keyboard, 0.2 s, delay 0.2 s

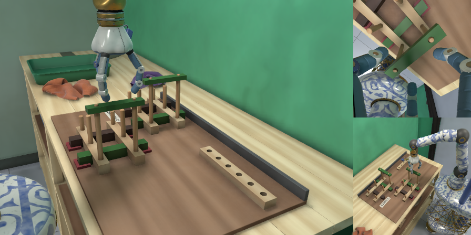R -142 248 733, 0 100 0, 71 0 -71, 79, tips 0 -50 147, 40 22 147, -40 23 147. Base. Camera 472, 1 40 92, 100 -2 0

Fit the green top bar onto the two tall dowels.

> d1 r4 s3 q8 z10
